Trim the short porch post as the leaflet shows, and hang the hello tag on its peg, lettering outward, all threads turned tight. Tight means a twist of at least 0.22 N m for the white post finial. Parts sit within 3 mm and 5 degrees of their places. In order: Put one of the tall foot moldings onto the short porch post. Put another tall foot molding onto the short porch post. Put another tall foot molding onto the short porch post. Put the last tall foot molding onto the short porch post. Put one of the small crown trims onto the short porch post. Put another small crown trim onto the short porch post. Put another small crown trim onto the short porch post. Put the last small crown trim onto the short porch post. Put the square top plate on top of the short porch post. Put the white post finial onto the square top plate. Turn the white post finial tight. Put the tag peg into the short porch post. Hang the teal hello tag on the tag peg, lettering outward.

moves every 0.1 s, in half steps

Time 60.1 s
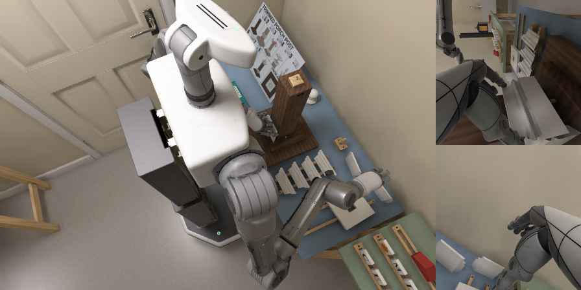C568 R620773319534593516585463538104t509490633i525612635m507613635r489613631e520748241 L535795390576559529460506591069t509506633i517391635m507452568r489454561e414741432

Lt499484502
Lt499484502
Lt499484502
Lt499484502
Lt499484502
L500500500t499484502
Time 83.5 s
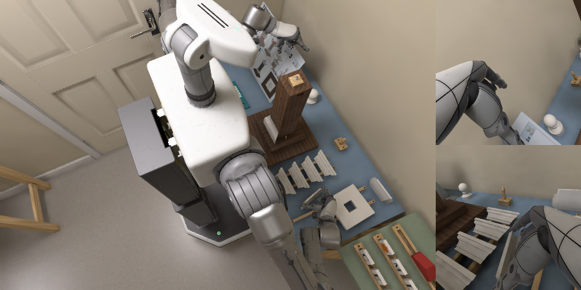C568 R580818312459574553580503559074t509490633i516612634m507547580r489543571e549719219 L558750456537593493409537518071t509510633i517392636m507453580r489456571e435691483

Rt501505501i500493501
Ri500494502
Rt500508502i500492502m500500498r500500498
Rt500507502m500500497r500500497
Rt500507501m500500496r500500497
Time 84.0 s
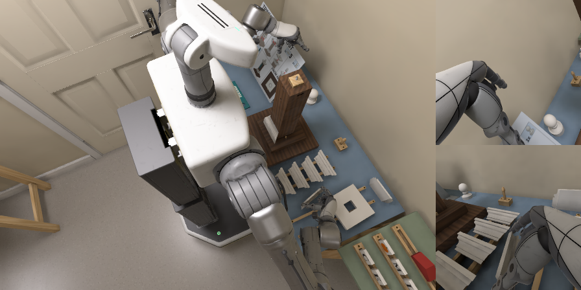C568 R580818312459574553580503559069t509492633i516608635m507547578r489543569e549719219 L558750456537593493409537518071t509510633i517392636m507453580r489456571e435691483

Rt500507501m500500497r500500497
Rt500507501m500500497r500501498
hold
hold
R500490500t500511502i500489502m500500499r500501498
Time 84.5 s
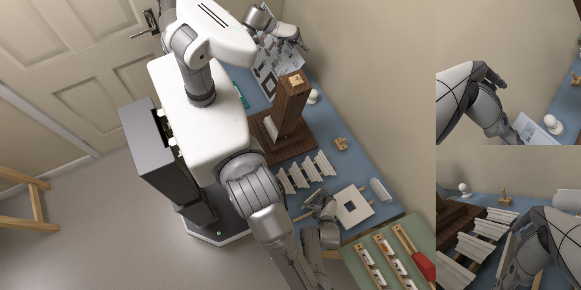C568 R580818312459574553580503559069t509492633i516608635m507547574r489544567e549719219 L558750456537593493409537518071t509510633i517392636m507453580r489456571e435691483

R500480500t500516503i500484503m500500497r500501497
R498462501t500516503m500500497
R495446504t500516502m500500497r500501497
R490434519499504498500t500516502m500501497r500501497
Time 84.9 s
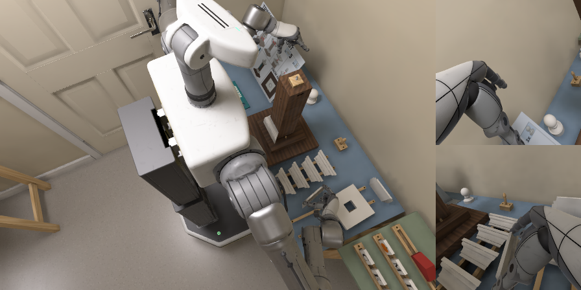C568 R580811313459574553580503559068t509493634i516607635m507547571r489545563e549715216 L558750456537593493409537518071t509510633i517392636m507453580r489456571e435691483

R482430538501506497500t500516502
R472432563503510497500t500516502m500501498r500501498
R466438581504512499500t500516502
R462448593500514500500t500516502e436570530
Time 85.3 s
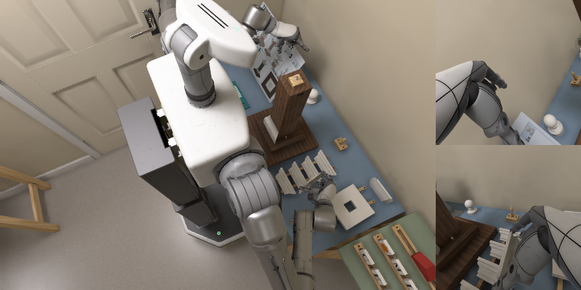C568 R575796327464575556585501553069t509493633i516608635m507549568r489547560e537721214 L558750456537593493409537518071t509510633i517392636m507453580r489456571e435691483

R461458597500514500500t500516502e443578549
R462466599500516500500t500516502e442584564
R463470601498516501500t500515502e444584578
R460472606498514501500t500515502
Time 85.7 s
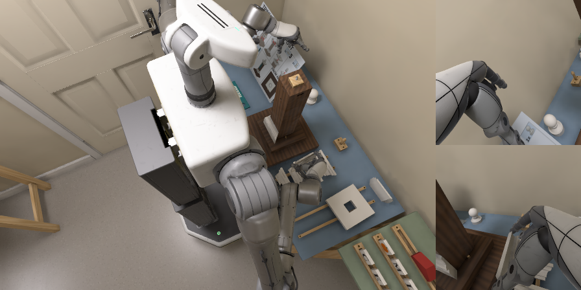C568 R567789349470575559590503543069t509493633i516608635m507549568r489547560e525738227 L558750456537593493409537518071t509510633i517392636m507453580r489456571e435691483

R458474611499514503500t500516502
R459474609501514502500t500516502
R463478603502512499500t500516502
R471494583504508499500t500516502e460540589
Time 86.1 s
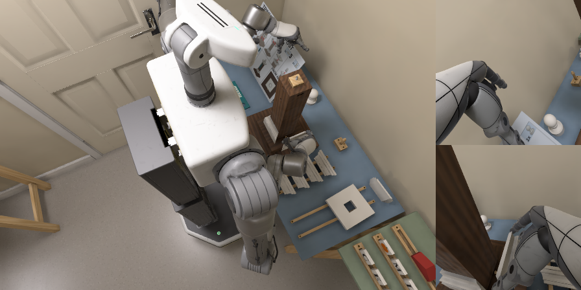C568 R560784372475575562594503534069t509493633i516608635m507549568r489547560e513753250 L558751456537593493409537517071t509510633i517392636m507453580r489456571e435691483

R478512561504506499500t500516502e470524564
R482530538t500516502
R487542524t500516502
R491540516t500516502
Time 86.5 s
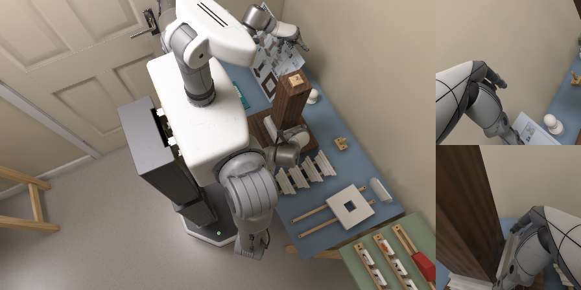C568 R557792381476574563594503533069t509493633i516608635m507549568r489547560e508756260 L558751456537593493409537518071t509510633i517392636m507453580r489456571e435691483

R493528511t500516502
R497514503t500516502i501485502
Rt500516502
Rt499516502
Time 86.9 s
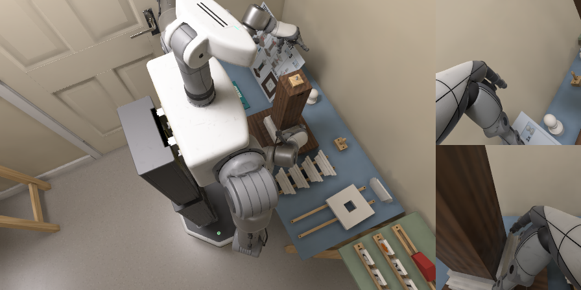C568 R556794382476574563595502533069t509493633i517608635m507549568r489547560e506757263 L558751456537593493409537517071t509510633i517392636m507453580r489456571e435691483

Rt500516502
Rt500516502
Rt500516502
R497500499t500516502
R498500501t500515502
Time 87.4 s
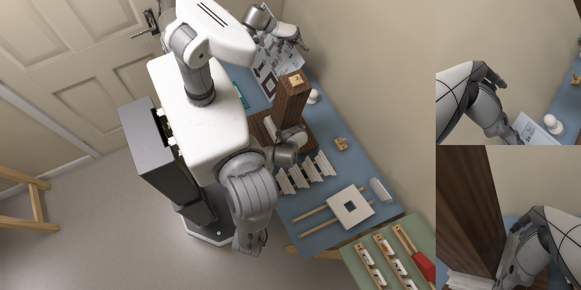C568 R556795382476574563595503533069t509493633i517608635m507549568r489547560e506757263 L558751456537593493409537517071t509510633i517392636m507453580r489456571e435691483

R497502503499500498500t500515502
R498504505t500515502i499486502
R497506503t500515502
R497506503t500515503
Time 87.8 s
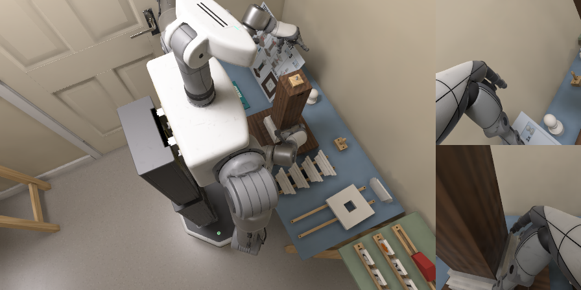C568 R556796383477575563595502533069t509493633i516608635m507549568r489547560e505757264 L558751456537593493409537517071t509510633i517392636m507453580r489456571e435691483

R498508501t500515503
R497510499t500515503
R499510498t500517502
R500510500t500517502
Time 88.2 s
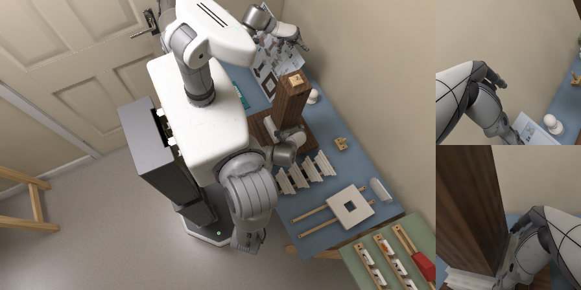C568 R556798384477575562594502533069t509493633i516607635m507549568r489547560e505757265 L558751456537593493409537518071t509510633i517392636m507453580r489456571e435691483

R500510500t500517502
R499508498t500517503
Rt500517503
Rt500517503
Rt500517502
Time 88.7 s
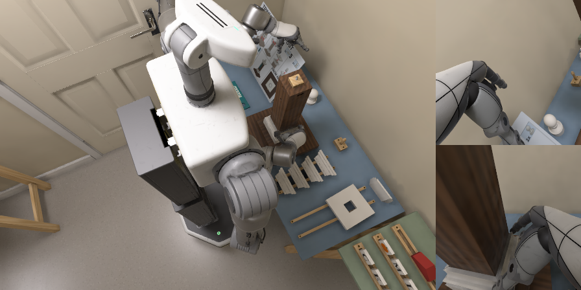C568 R556799384477574563594502533069t509492633i516607635m507549568r489547560e504758265 L558751456537593493409537517071t509510633i517392636m507453580r489456571e435691483

Rt500517502
Rt500517502
R499498498500500500500t500517503
Rt500517503
Rt500517503
Rt500517502
R499498498t500517502
Rt500517502i501486502
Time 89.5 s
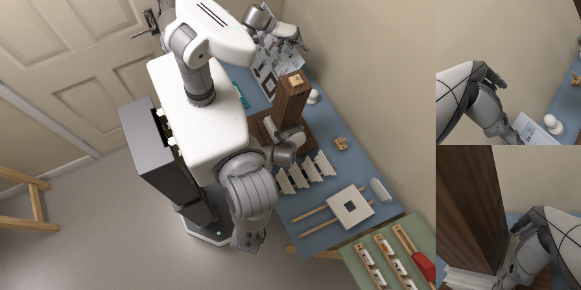C568 R555799384476575562594503533069t509493633i516607635m507549568r489547560e505758265 L558751456537593493409537517071t509510633i517392636m507453580r489456571e435691483

Rt500517503
Rt500517503
Rt500512502i500491502
Rt500504501i500498501
Rt500500499i500501500
Rt500499500
Ri500501500
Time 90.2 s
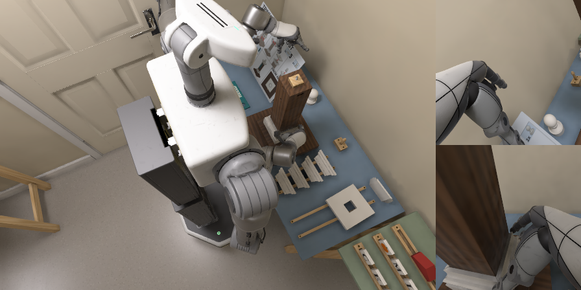C568 R556799384477575562594502533072t509491633i516608635m507549568r489547560e504758265 L558751456537593493409537517071t509510633i517392636m507453580r489456571e435691483

Rt500499500
Rt500498500i500503500
Ri500504499m500499504r500498504
Rt500499500i500502499m500498507r500499505
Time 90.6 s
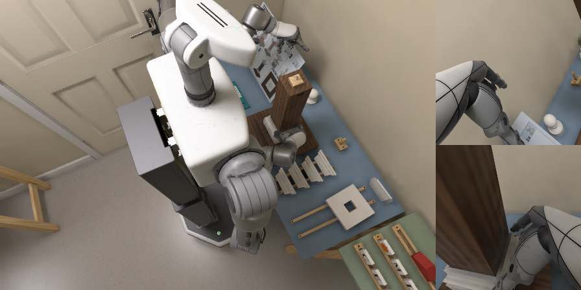C568 R556799384477575562594502533075t509488632i516611635m507548569r489546561e504758265 L558751456537593493409537517071t509510633i517392636m507453580r489456571e435691483

Rt500501501m500498508r500499506
Rm500500507r500499506
R502496493m500501505r500499505
R504488488r500499504
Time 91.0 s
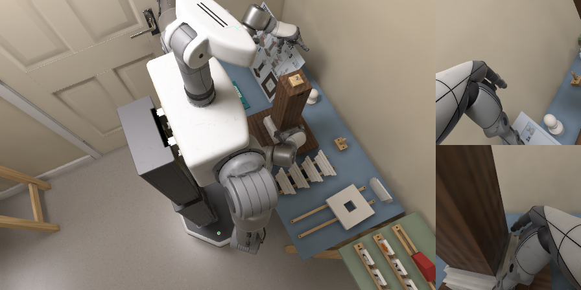C568 R556799383477575562594502533074t509490633i516612634m507547578r489544569e505757265 L558751456537593493409537517071t509510633i517392636m507453580r489456571e435691483

R508474480r500499502
R509460473m500500501
R510452469
R509448471
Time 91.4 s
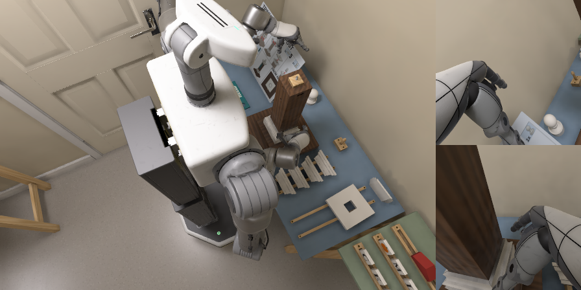C568 R558791378477575562595502533074t509490633i516612634m507547580r489543571e507756259 L558751456537593493409537518071t509510633i517392636m507453580r489456571e435691483

R506456476500500500500
R506468483
R503484490
R500494496500500500500
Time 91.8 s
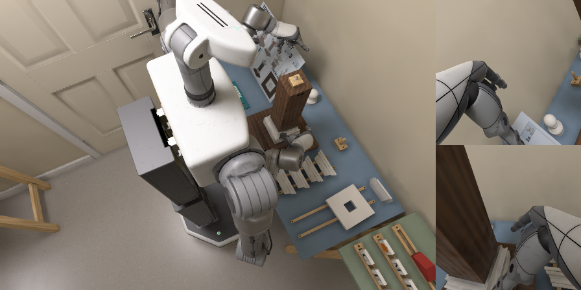C568 R559785375477575562595502532074t509490633i516612634m507547580r489543571e509755256 L558751456537593493409537517071t509510633i517392636m507453580r489456571e435691483

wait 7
R499498498
Ri502500500m500500505r500500502
Ri504500501m499503524r500499517
Ri507500501m498527546r498515545
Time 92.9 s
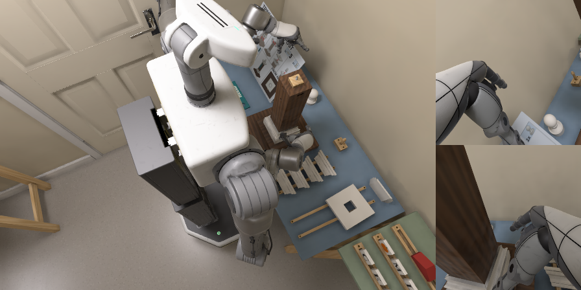C568 R559785375477575562595502532075t509490633i519613634m506548598r489542583e509755256 L558751456537593493409537517071t509510633i517392636m507453580r489456571e435691483

Ri506500501m499553547r498547556
Rm501553527r499562539
Rm502533507r501552513
Ri501500500m501518500r502525500
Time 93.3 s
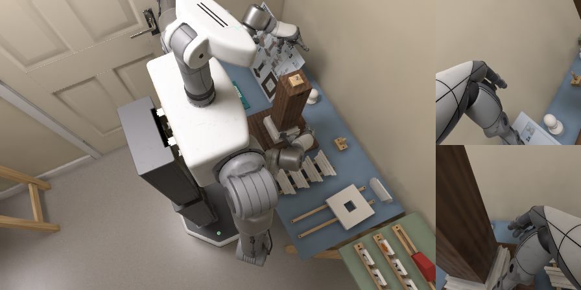C568 R559785375477575562595502532103t509490633i524612635m506605635r488606633e509755256 L558751456537593493409537517071t509510633i517392636m507453580r489456571e435691483

Rr501511498
hold
R504500494t501506501i500497501m500497500r500499500
R522504485495498498500t501509501i500493501m500493500r500494500
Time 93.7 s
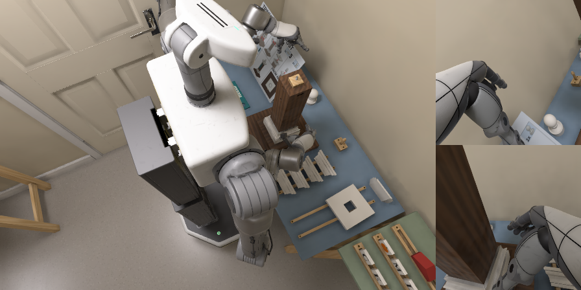C568 R560785375477575562595502533101t509493633i525611635m506610636r489611631e510755256 L558751456537593493409537517071t509510633i517392636m507453580r489456571e435691483

R545508473492496495500t502511501i500490501m500490500r500491500
R574512458486494492500t502510500i500490499m500490499r500490500e583480470
R592516449483492489500t502510500i500491499m500489500r500490500e600470463
R602516446481492490500t502510500i500491499m500489500r500489500
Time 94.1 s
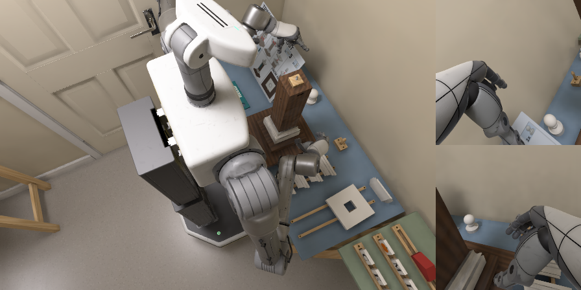C568 R576789365479583552593500537074t511507634i525597635m506596635r489598631e525751250 L558751456537593493409537517071t509510633i517392636m507453580r489456571e435691483

R603518443481492490500t502511500i500491500m500489500r500489500
R603516443481492488500t502511500i500490500m500489500r500489500
R602518441481492488500t502510500i500490500m500490500r500490500
R600518442479492489500t501509500i500489500m500490500r500490500
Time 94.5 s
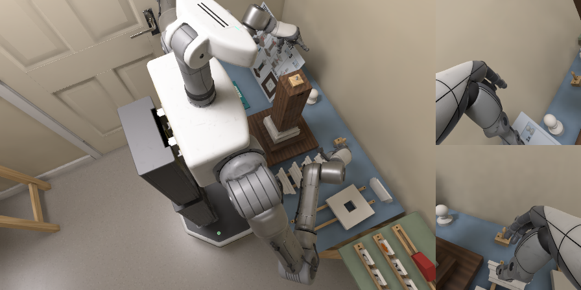C568 R599793353483591539590499543047t514520634i525584635m506582635r489584631e543742244 L558751456537593493409537518071t509510633i517392636m507453580r489456571e435691483

R601518444479492489500t501509500i500489500r500489500e581450487
R603518443481492488500t500503500i500496500m500495500r500495500
R603518443481492488500t500502500i500496500m500496500r500496500
R601518444481492488500t500502500i500497500
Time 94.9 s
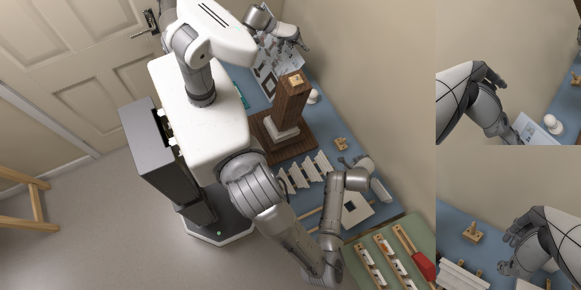C568 R618797342487596526588498548035t514525634i525577635m506576635r489576631e559732242 L558751456537593493409537518071t509510633i517392636m507453580r489456571e435691483

R601518444481492488500i500498500m500499500
R601518444481492488500t500500501m500499500
R601516444481492488500t500501500i500499500
R597516445481492490500t500506499i500496500m500498500
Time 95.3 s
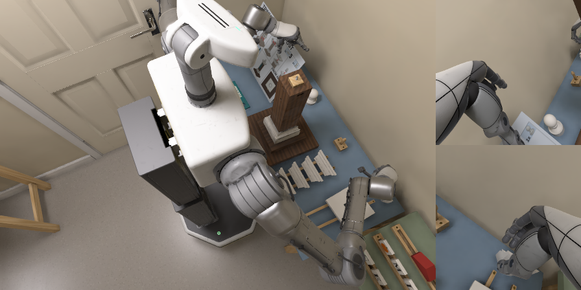C568 R643802328495599510584499555031t515527634i525574635m506574635r489575631e570724244 L558750456537593493409537518071t509510633i517392636m507453580r489456571e434691483

R590516450481492490500t500501500i500499500m501500500
R570512459486494490500i500501500m500501500
R547506472491496493500t500498500m500501500
R522502485494500496500
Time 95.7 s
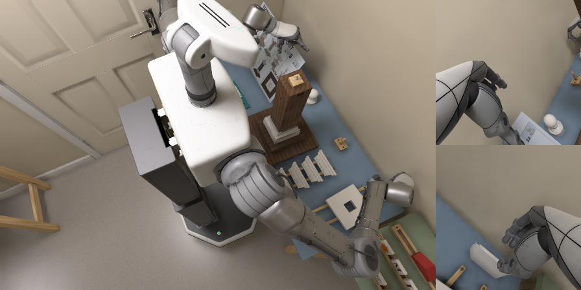C568 R657805321500600501581500558030t515528634i525574635m506574635r489575631e578719249 L558751456537593493409537518071t509510633i517392636m507453580r489456571e434691483

hold
R497498499499500498500
hold
hold
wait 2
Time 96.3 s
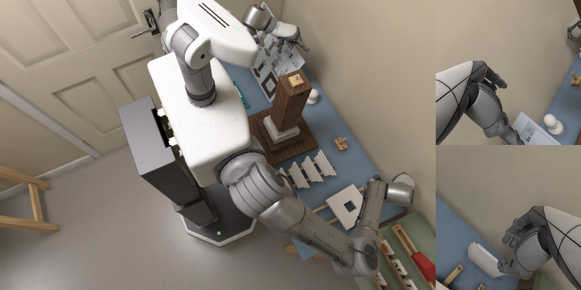C568 R657805320500600500581500558030t515528634i525574635m506574635r489575631e578719250 L558751456537593493409537518071t509510633i517392636m507453580r489456571e434691483

hold
R497500499
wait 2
R498500501
R496508501
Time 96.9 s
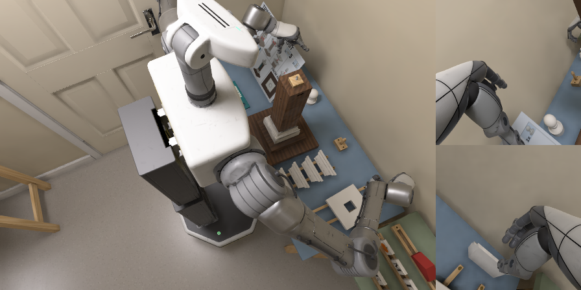C568 R657805320500600500581500558030t515528634i525574635m506574635r489575631e578719250 L558750456537593493409537518071t509510633i517392636m507453580r489456571e434691483

R496518501
R496532501501500502500e502510523
R497542503e502514529
R498542501e499520532
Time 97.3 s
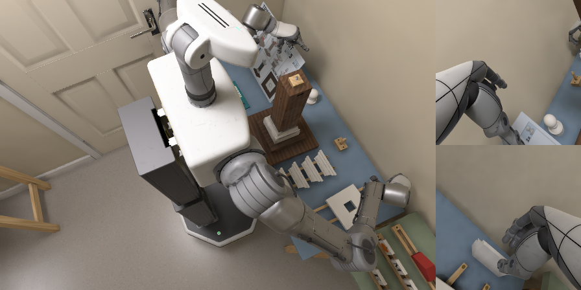C568 R656812321499600500581501558030t515528634i525574635m506574635r489575631e578722254 L558750456537593493409537518071t509510633i517392636m507453580r489456571e434691483

R496538501e496520529
R497526499
R497516499
hold
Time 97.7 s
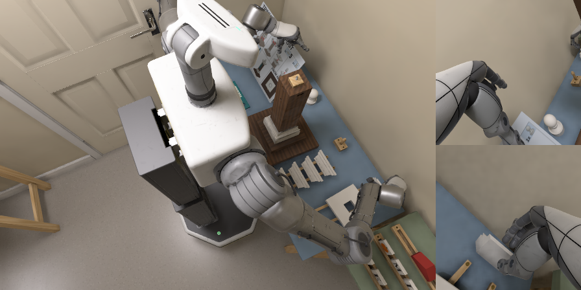C568 R656819321499600500581501558030t515528634i525574635m506574635r489575631e577725258 L558750456537593493409537518071t509510633i517392636m507453580r489456571e434691483

hold
hold
Rt500501500i500499500m500498500r500498500
Rt501504500i500495500m500495500r500495500
Rm500495500r500495500
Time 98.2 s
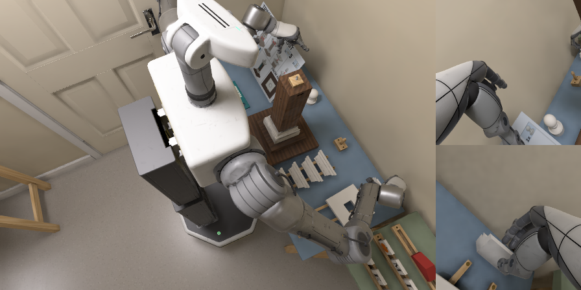C568 R656819321499600500581500558025t515530634i525571635m506571635r489571631e577725258 L558751456537593493409537518071t509510633i517392636m507453580r489456571e434691483

Rt501504500i500495500m500495500r500495500
Rt500503500i500495500m500495500r500495500
Rt500503500i500495500m500495500r500495500
Rt500503500i500495500m500495500r500495500
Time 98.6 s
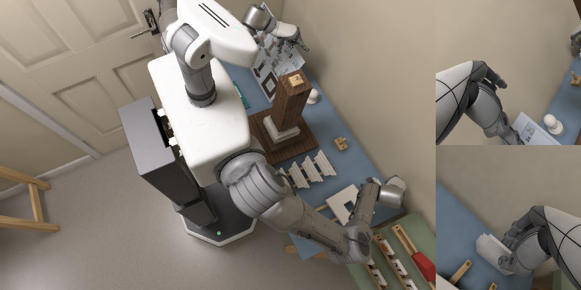C568 R656819321499600500581500558015t516534634i525565635m506564635r489565631e577725258 L558750456537593493409537518071t509510633i517392636m507453580r489456571e434691483

Rt500503500i500495500m500495500r500495500
Rt500503500i500495500m500495500r500495500
Rt501503501i500495500m500495500r500495500
Rt501504501i500494500m500495500r500495500
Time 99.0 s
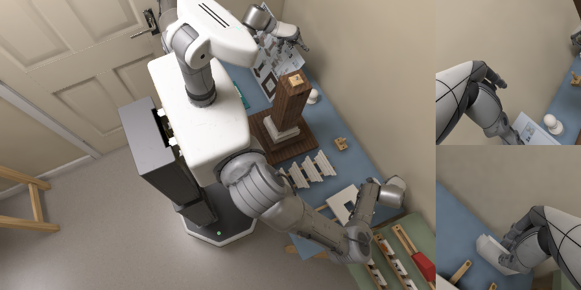C568 R656819321499600500581500558006t516536635i525560636m506558636r489559632e577725258 L558750456537593493409537518071t509510633i517392636m507453580r489456571e434691483

Rt500503499i499498499m500499499r500495500
Rt501510496i499495497m500499498
R499500498t502516493i498493496m500497497
Rt501516494i498492496r500497499
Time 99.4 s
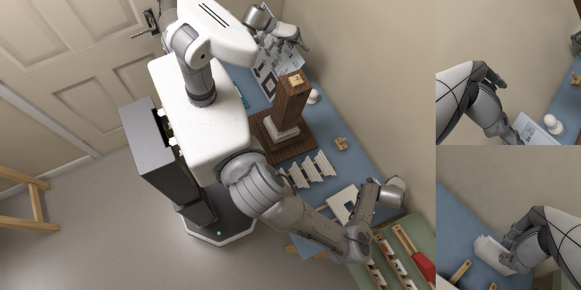C568 R656819321499600500581500558003t517539633i525559635m507558634r489556632e577725258 L558751456537593493409537518071t509510633i517392636m507453580r489456571e434691483

Rt501515495i498491497m500496499r500496498
Rt501515495
Rt501515495
Rt501515495r500498499
Rt501515495
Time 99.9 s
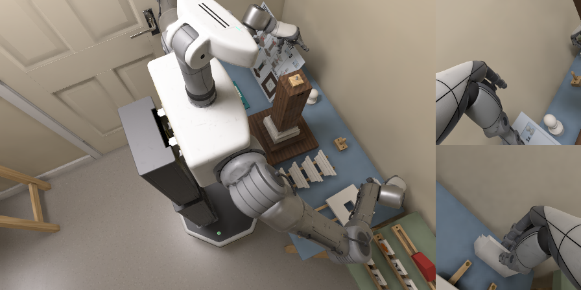C568 R656819321499600500581500558003t517538634i524559635m507557635r489554631e577725258 L558750456537593493409537518071t509510633i517392636m507453580r489456571e434691483

R497490499t501515495
R497480499t501515495
R497462499t501515495
R495450498502502499500t501515495
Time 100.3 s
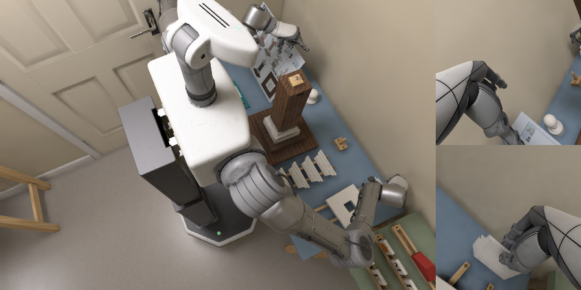C568 R656813321500600500582500558003t517539634i524559635m507557635r489555631e577723255 L558751456537593493409537518071t509510633i517392636m507453580r489456571e434691483

R481446490508508499500t500515495
R463450481513516500500t500515495
R439462473518528498500t500515495
R420476468522538496500t500515495
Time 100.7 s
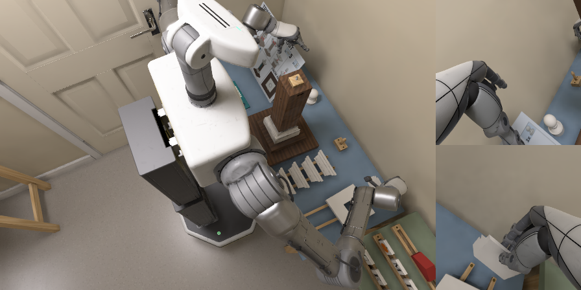C568 R649805319501600508588495548003t517539634i524559635m507557635r489555631e568725243 L558751456537593493409537518071t509510633i517392636m507453580r489456571e434691483

R407486466518544496500t500515495
R404488469511548494500t500515495e373570479
R401492474505550496500t500515495e374566499
R399496482501552497500t500515495e377564518
